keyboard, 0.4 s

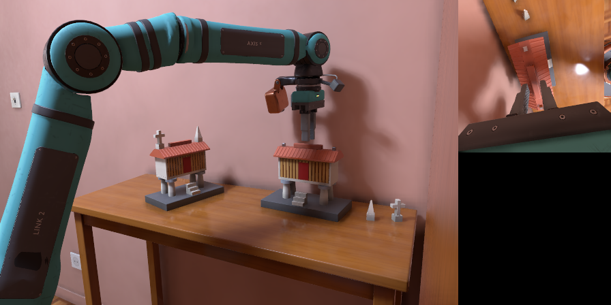R 209 149 921, 0 100 0, -58 0 -81, 23. Camera 349, -1 20 98, 100 4 0

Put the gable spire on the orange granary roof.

> d10 r21 s35 i1 e14 j1 z11
